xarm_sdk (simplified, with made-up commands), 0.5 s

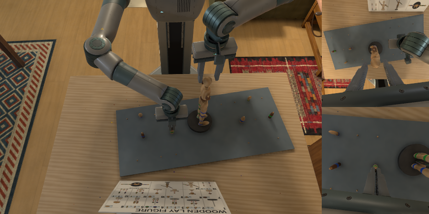R 680 -14 71, 0 0 -100, -10 100 0, 4. L 619 121 377, 1 0 -100, 16 -99 0, 49. Base. Camera 1128 7 1089, -48 -6 -88, -3 100 -6
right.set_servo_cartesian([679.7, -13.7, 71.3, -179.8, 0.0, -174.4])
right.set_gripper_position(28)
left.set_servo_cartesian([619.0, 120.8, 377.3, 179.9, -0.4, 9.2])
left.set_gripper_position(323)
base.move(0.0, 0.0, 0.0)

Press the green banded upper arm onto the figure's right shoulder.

right.set_servo_cartesian([680.0, -13.5, 70.3, -179.8, 0.0, -174.4])
right.set_gripper_position(3)
left.set_servo_cartesian([620.1, 121.2, 381.1, 180.0, -0.4, 9.3])
left.set_gripper_position(57)
